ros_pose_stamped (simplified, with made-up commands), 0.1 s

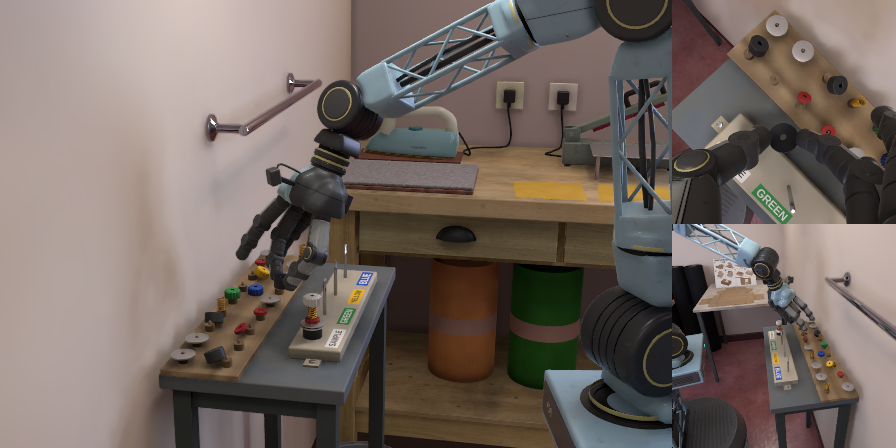R 599 -116 108, 37 21 -91, 53 -85 3, 24, tips 0 -25 175, 30 95 176, 0 22 178, -30 95 176. Camera 495 1294 607, 2 -96 -28, -100 -2 0
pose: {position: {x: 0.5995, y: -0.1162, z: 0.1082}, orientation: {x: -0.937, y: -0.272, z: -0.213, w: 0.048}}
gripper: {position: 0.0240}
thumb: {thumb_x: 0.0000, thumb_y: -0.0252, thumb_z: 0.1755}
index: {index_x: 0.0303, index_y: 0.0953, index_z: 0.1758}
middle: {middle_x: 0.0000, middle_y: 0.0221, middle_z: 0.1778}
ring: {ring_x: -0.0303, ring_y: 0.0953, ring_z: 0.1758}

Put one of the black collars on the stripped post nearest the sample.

pose: {position: {x: 0.5646, y: -0.1494, z: 0.1153}, orientation: {x: -0.921, y: -0.326, z: -0.205, w: 0.061}}
gripper: {position: 0.0093}
thumb: {thumb_x: 0.0000, thumb_y: -0.0164, thumb_z: 0.1727}
index: {index_x: 0.0303, index_y: 0.0944, index_z: 0.1762}
middle: {middle_x: 0.0000, middle_y: 0.0076, middle_z: 0.1726}
ring: {ring_x: -0.0303, ring_y: 0.0944, ring_z: 0.1762}
